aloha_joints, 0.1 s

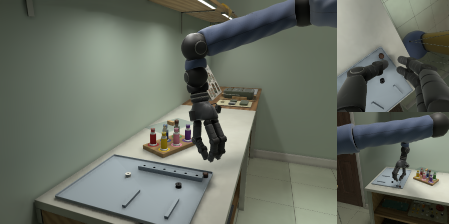R joints 112 68 -126 112 -76 18 -11, 566 -465 98, -25 18 -95, -76 57 30, 22, tips 0 -23 177, 15 21 178, -15 21 178. Torso joints 703. Base. Camera 408 299 450, 36 -90 -26, -93 -37 -1
[1.947, 1.179, -2.197, 1.958, -1.330, 0.323, -0.200, 0.14, 0.000, -0.023, 0.177, 0.015, 0.021, 0.178, -0.015, 0.021, 0.178, 0.703, 0.000, 0.000, 0.000]

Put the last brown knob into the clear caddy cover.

[1.956, 1.178, -2.215, 1.960, -1.318, 0.323, -0.200, 0.14, 0.000, -0.023, 0.177, 0.015, 0.022, 0.178, -0.015, 0.021, 0.178, 0.702, 0.000, 0.000, 0.000]
